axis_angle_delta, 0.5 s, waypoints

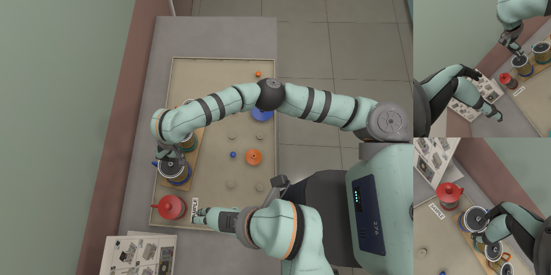R 613 -129 1131, -41 5 -91, 91 13 -40, 12, tips 13 22 105, 13 57 105, 5 36 62. L 467 34 1310, 0 0 -100, -100 0 0, 81, tips 13 10 103, 18 -89 104, 3 -90 105. Base. Camera 462 37 1854, 8 -31 -95, -100 -7 -7

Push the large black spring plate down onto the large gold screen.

right position: -4.0 0.1 1.3; rotation: -0.35 0.89 -0.28 17.4; gripper: 1.2; thumb: 0.0 0.0 0.0; index: 0.0 0.0 0.0; middle: 0.0 0.0 0.0
left position: 0.0 0.0 0.0; rotation: 0.21 -0.90 -0.39 0.1
base: 0.0 0.0 0.0
